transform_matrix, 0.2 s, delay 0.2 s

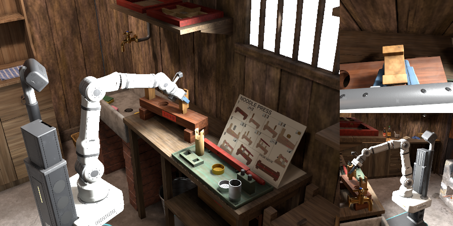R 644 -114 194, 68 -5 -73, -8 -100 0, 28. Camera -791 -1380 1129, 64 61 -47, 67 -74 -5
matrix: 0.727 -0.081 0.682 0.644 -0.060 -0.997 -0.054 -0.114 0.684 -0.002 -0.729 0.194; gripper: 0.028

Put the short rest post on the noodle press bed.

matrix: 0.726 -0.081 0.682 0.644 -0.060 -0.997 -0.054 -0.114 0.685 -0.002 -0.729 0.182; gripper: 0.013
